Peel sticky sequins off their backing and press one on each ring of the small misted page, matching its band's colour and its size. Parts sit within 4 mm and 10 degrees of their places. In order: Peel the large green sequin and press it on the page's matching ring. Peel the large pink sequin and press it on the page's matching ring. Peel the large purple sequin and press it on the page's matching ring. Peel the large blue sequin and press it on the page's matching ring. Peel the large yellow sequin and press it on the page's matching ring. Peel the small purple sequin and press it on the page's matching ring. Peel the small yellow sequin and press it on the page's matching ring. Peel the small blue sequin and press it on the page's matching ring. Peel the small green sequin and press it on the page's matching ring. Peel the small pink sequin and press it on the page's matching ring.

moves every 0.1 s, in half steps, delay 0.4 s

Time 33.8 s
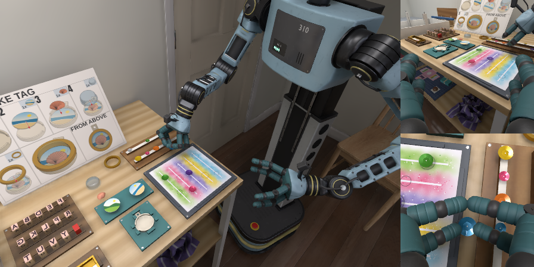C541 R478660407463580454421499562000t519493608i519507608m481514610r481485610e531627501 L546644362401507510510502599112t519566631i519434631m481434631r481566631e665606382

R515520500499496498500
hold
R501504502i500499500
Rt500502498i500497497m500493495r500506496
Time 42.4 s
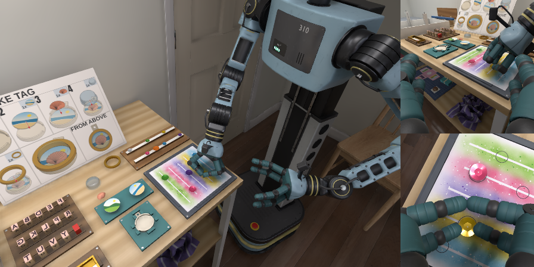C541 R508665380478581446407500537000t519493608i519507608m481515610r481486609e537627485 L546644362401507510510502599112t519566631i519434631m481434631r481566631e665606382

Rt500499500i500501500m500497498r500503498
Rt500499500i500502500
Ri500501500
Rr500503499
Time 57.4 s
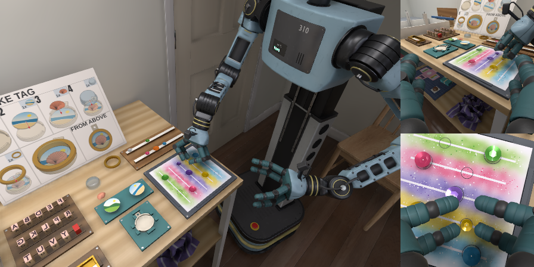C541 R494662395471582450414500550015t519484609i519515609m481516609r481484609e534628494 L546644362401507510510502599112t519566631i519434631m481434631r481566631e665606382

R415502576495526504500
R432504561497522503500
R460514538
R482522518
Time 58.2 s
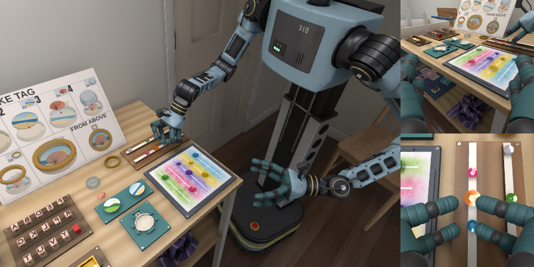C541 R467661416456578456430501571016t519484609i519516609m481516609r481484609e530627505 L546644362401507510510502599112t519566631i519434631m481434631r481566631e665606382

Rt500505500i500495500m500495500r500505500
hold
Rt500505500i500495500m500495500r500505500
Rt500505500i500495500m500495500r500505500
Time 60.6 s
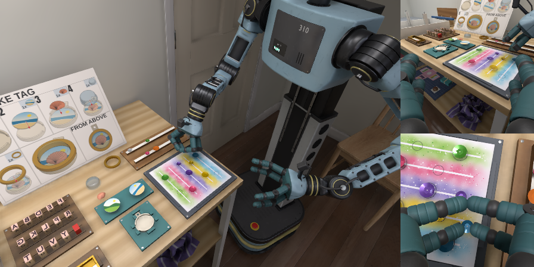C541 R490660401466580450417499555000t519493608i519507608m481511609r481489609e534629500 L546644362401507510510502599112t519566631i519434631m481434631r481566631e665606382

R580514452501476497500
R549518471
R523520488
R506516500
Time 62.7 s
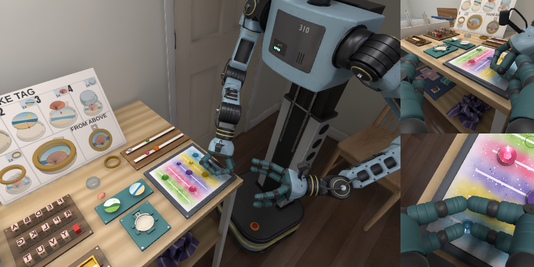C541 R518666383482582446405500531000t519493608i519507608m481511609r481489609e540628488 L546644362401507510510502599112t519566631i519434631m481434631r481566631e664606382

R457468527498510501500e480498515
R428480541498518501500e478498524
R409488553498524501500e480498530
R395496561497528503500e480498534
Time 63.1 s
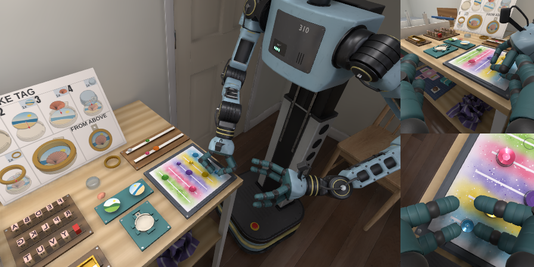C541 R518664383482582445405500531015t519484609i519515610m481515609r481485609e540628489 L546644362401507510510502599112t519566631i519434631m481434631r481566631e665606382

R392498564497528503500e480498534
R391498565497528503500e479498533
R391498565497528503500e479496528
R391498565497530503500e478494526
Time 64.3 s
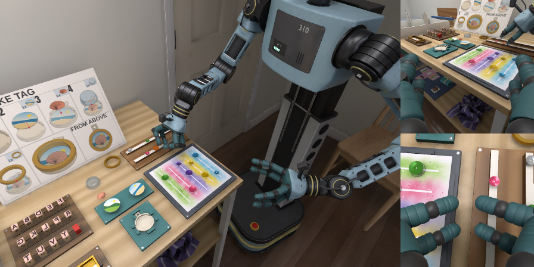C541 R469660410459579455426500567016t519484609i519516609m481516609r481484609e528626501 L546644362401507510510502599112t519566631i519434631m481434631r481566631e665606382

R480522515
R496518506
R501510502
hold
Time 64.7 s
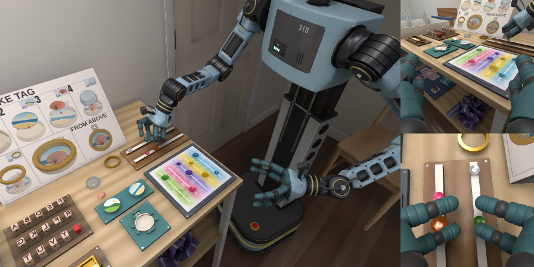C541 R452660419452578460437500577016t519484609i519516609m481516609r481484609e525625502 L546644362401507510510502599112t519566631i519434631m481434631r481566631e665606382

hold
hold
Rt500505500i500495500m500495500r500505500
R501498502
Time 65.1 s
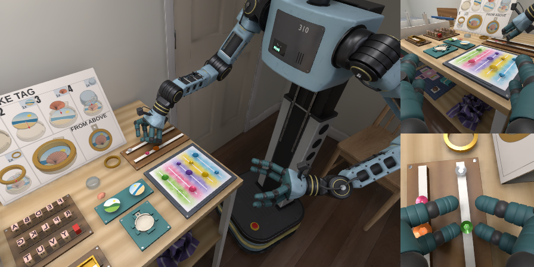C541 R450663421450578461438500579016t519484609i519516609m481516609r481484609e524624502 L546644362401507510510502599112t519566631i519434631m481434631r481566631e665606382

R501496502t500505500i500495500m500495500r500505500
Rt500505500i500495500m500495500
R501498502500502500500t500505500i500495500m500495500r500499500
Rt500505500i500495500m500497500r500499500
Rt500500499i500499499m500499499r500502499
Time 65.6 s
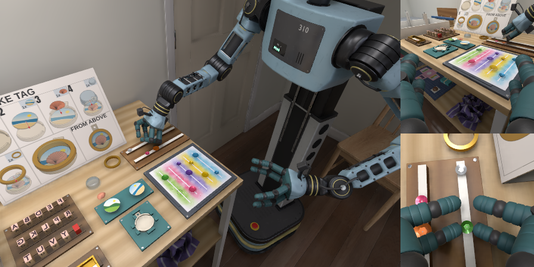C541 R450663421450578461438500579009t519487609i519513609m481513609r481487609e524624502 L546644362401507510510502599112t519566631i519434631m481434631r481566631e665606382

Rt500501498i500498497m500497497r500505497
Rt500500498
R501496502t500502498i500496497m500494496r500506496
R501492502i500497498m500494496
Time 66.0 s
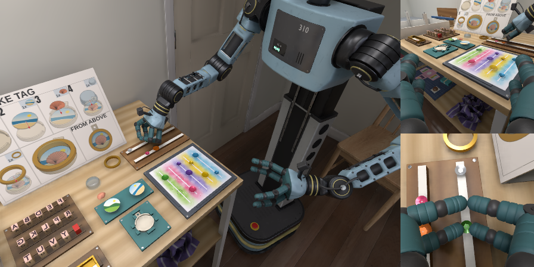C541 R450663421450578461439500579000t519493609i519507610m481510610r481488610e524624502 L546644362401507510510502599112t519566631i519434631m481434631r481566631e665606382

R501486502t500500501i500499500m500497498r500503498
R504480498500498500500i500501500
R514480481500494500500
R526484459500490500500t500500499
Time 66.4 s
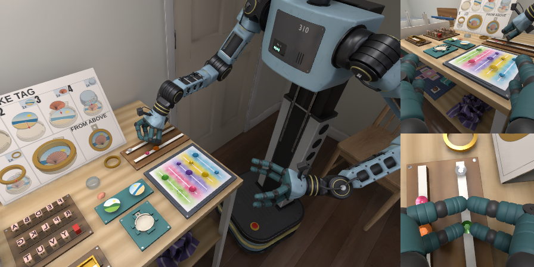C541 R450663421450578462439500579000t519493608i519506608m481510609r481489609e524624502 L546644362401507510510502599112t519566631i519434631m481434631r481566631e665606382

R544492430500484500500t500502498i500497498m500494496r500506496
R558496409500480500500t500504497i500494496m500492494r500509494
R566498397502478499500i500494496m500491494e500492444
R568498392501476497500t500501500i500499499m500496497r500505497
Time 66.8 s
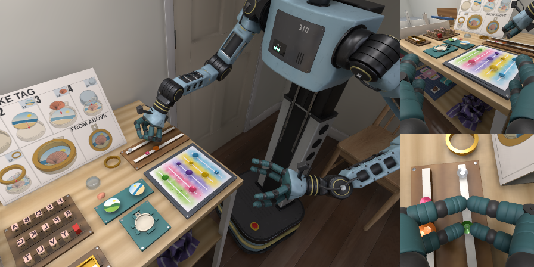C541 R450660420451578461438500579000t519493609i519507608m481510609r481489609e524624502 L546644362401507510510502599112t519566631i519434631m481434631r481566631e665606382

R568498392501474497500t500499500i500501500m500497498r500503498
R568496392499474498500t500499500
R570496393499474498500t500499500
R570498393499476498500t500501499i500498499m500496497r500504497
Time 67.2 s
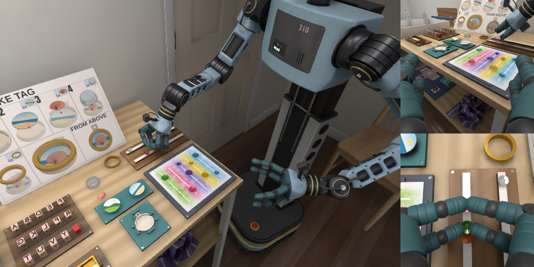C541 R459660406455578457430499572000t519494607i519506607m481510609r481489609e525624494 L546644362401507510510502599112t519566631i519434631m481434631r481566631e665606382

R570502393502476499500t500503498i500495497m500493495r500507495
R567504396502476499500t500504498i500494496m500491494r500509494
R558508411500478500500t500502499i500496498m500493495r500507496
R547512431499482498500t500499501i500501501m500497498r500503498
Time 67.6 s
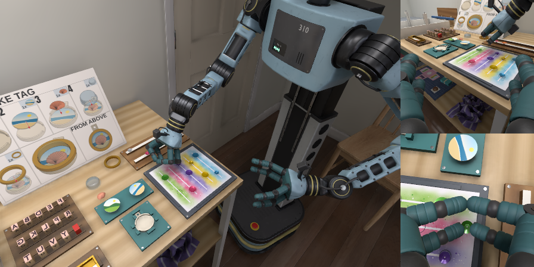C541 R471660387463579451420500561000t519493608i519507608m481511609r481489609e525621482 L546644362401507510510502599112t519566631i519434631m481434631r481566631e665606382

R531516459
R515520483
hold
R501508502t500502498i500497497m500494496r500506496
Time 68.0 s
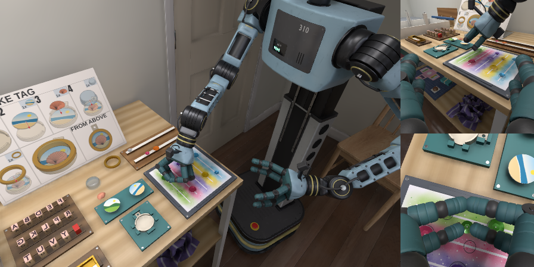C541 R483661369470580448413499549000t519494607i519506607m481510609r481489609e528615469 L546644362401507510510502599112t519566631i519434631m481434631r481566631e665606382

Rt500504497i500494496m500491494r500509494
Ri500494496
Rt500501500i500499500m500496497r500505497
Rt500499501i500501501m500497498r500503498
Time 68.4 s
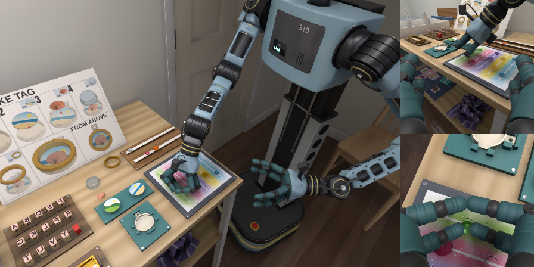C541 R486664363473580446411500545000t519493608i519507608m481511609r481489609e529612464 L546644362401507510510502599112t519566631i519434631m481434631r481566631e665606382

R499500503
R499504503
R498506501
R499508503t500502498i500497497m500494496r500506496
R501506502t500504497i500494496m500491494r500509494
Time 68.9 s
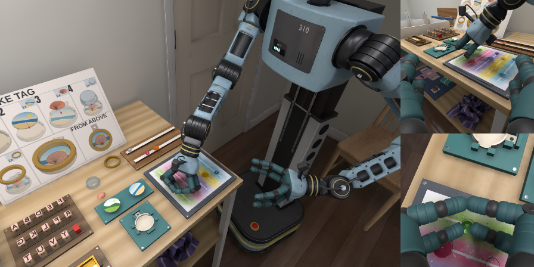C541 R487664363473580446411500545000t519493608i519507608m481511610r481489609e529612464 L546644362401507510510502599112t519566631i519434631m481434631r481566631e665606382

Ri500494496
Rt500501500i500499500m500496497r500505497
Rt500499501i500501501m500497498r500503498
Ri500502500
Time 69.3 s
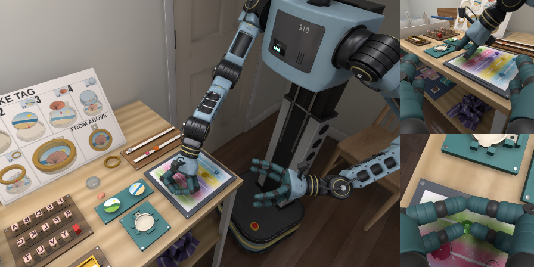C541 R486665363473580446411500545000t519493608i519506607m481511609r481489609e529612463 L546644362401507510510502599112t519566631i519434631m481434631r481566631e665606382

Ri500501500
Ri500500499
Rt500501499i500498499m500495497r500504498
Rt500499500i500500499m500498498r500502499
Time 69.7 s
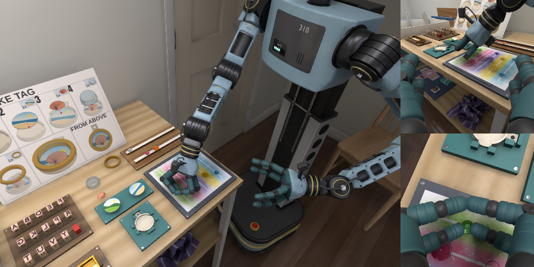C541 R486665363473580446411500545000t519493608i519506608m481511609r481489609e529611463 L546644362401507510510502599112t519566631i519434631m481434631r481566631e665606382

R500500504t500495501i500505501m500502499r500498500
Rt500492501i500509502m500505500r500495500
R500498504m500505500
R501484502t500496500r500495500e491500504
R500470504r500498500e489500509
R488464518498504501500i500501500
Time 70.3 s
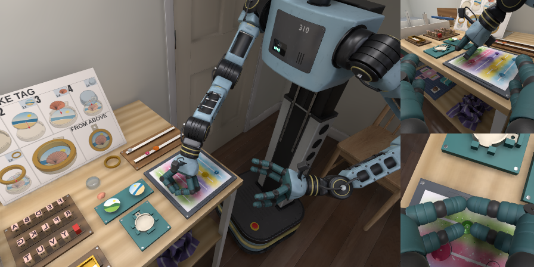C541 R486665363473580446411500545001t519491608i519508608m481511609r481489609e529611463 L546644362401507510510502599112t519566631i519434631m481434631r481566631e665606382

R472468537498508501500
R453480563498514501500
R438490580498518501500
R429496590499520503500
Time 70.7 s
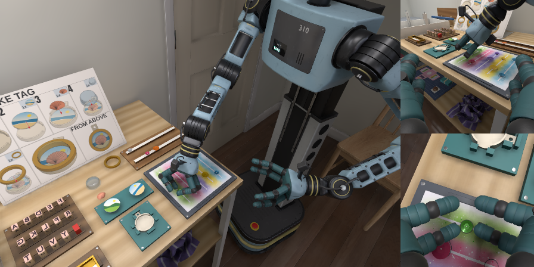C541 R486664363473580446411500545015t519484609i519515609m481516609r481484609e528612464 L546644362401507510510502599112t519566631i519434631m481434631r481566631e665606382

R426498593499522503500
R427500595499522503500
R427500595497524503500e483516559
R427500595497524503500
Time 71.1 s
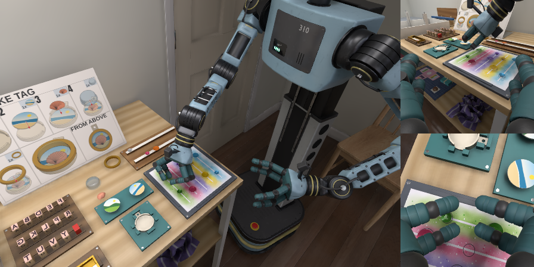C541 R479660371469579447414500551015t519484609i519516609m481516609r481484609e526616471 L546644362401507510510502599112t519566631i519434631m481434631r481566631e665606382

R428500593497522503500
R438502580498520501500
R451506564498516501500
R471514540
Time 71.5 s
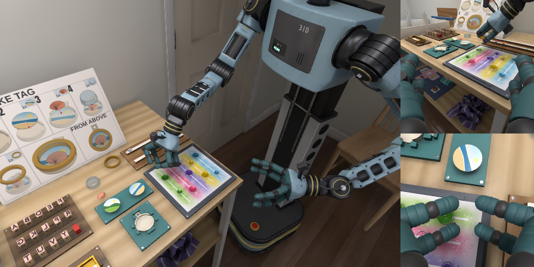C541 R466659387462578451421500562015t519484609i519516609m481516609r481484609e524619481 L546644362401507510510502599112t519566631i519434631m481434631r481566631e665606382

R487522521
R497518508
hold
hold
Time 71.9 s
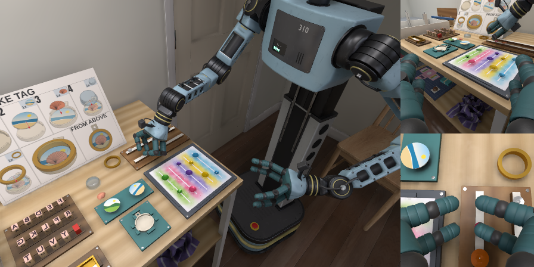C541 R454660401455577455429501571015t519484609i519516609m481516609r481484609e522621489 L546644362401507510510502599112t519566631i519434631m481434631r481566631e665606382

hold
hold
Rt500505500i500495500m500495500r500505500
R502500504
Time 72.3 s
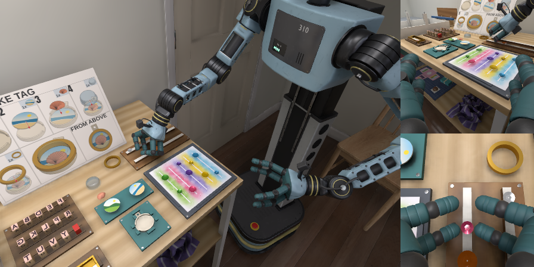C541 R452663403454577455431501572015t519484609i519516609m481516609r481484609e522621490 L546644362401507510510502599112t519566631i519434631m481434631r481566631e665606382

Rt500505500i500495500m500495500r500505500
Rt500505500i500495500m500495500r500505500
Rt500505500i500495500m500495500r500505500
Rt500505500i500495500m500499500r500501500
Rt500500499i500499499m500498499r500502499
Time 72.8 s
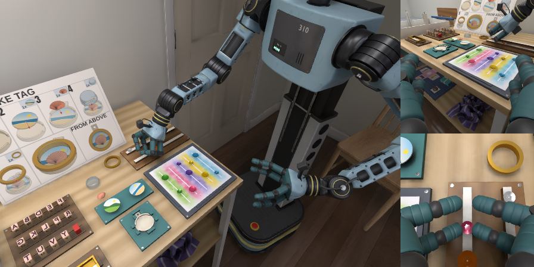C541 R453663403454577455431500572008t519488609i519512609m481512609r481487609e522621490 L546644362401507510510502599112t519566631i519434631m481434631r481566631e665606382

Rt500500498i500498497m500496496r500504496
Rt500500499i500499498m500497498r500503498
Rt500502499i500496497m500494496r500506496
Rt500504498i500494496m500491494r500509494
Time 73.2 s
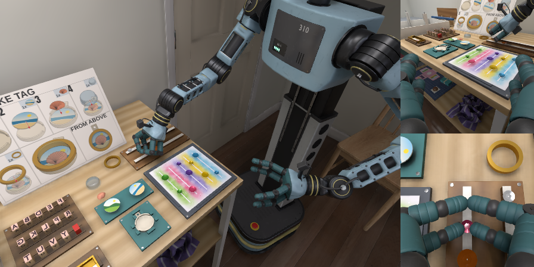C541 R453663403454577455431500572000t519494609i519507610m481511610r481489610e522621491 L546644362401507510510502599112t519566631i519434631m481434631r481566631e665606382

R501496502t500502498i500496497m500493495r500507495
R501490502t500499500i500501500m500497498r500503498
R501484502i500501500
R510480494500498500500
R525480481502494499500t500501500i500498499m500496497r500505497
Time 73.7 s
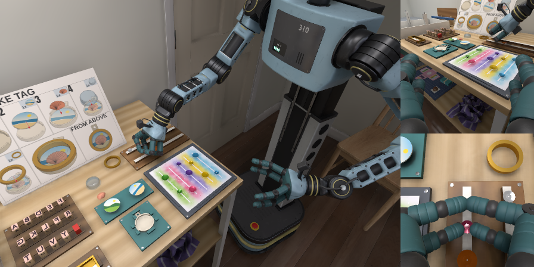C541 R453663403454577455431500572000t519494608i519506608m481511609r481489610e522621491 L546644362401507510510502599112t519566631i519434631m481434631r481566631e665606382

R547484463502488499500t500503498i500495497m500493495r500508495
R567492446504482498500t500504498i500494496m500491494r500509494
R582496436504478498500t500502498i500496497m500493495r500507495e511500474
R588498431503478497500t500499501i500501500m500497498r500503498
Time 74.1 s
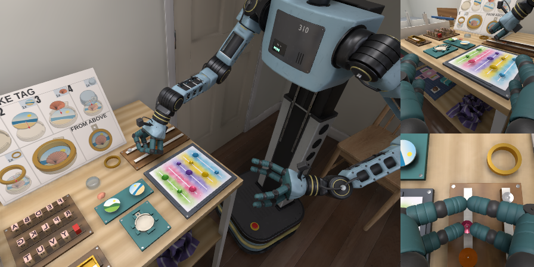C541 R453661403455577455430500572000t519493608i519507608m481511609r481489610e522621491 L546644362401507510510502599112t519566631i519434631m481434631r481566631e665606382

R590500430503478497500
R590504430503476497500
R582508436503478497500
R570512445503482497500t500502498i500497498m500494496r500506496
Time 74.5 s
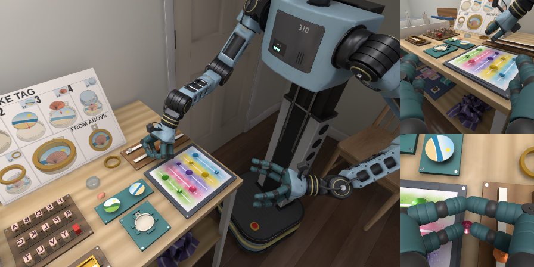C541 R465660393460578453423499564000t519494607i519506607m481511609r481489610e524622487 L546644362401507510510502599112t519566631i519434631m481434631r481566631e665606382

R549516462501486497500t500504497i500494496m500491494r500509494
R529520481
R511518495t500501500i500499499m500496497r500505497
Rt500499501i500501501m500497498r500503498
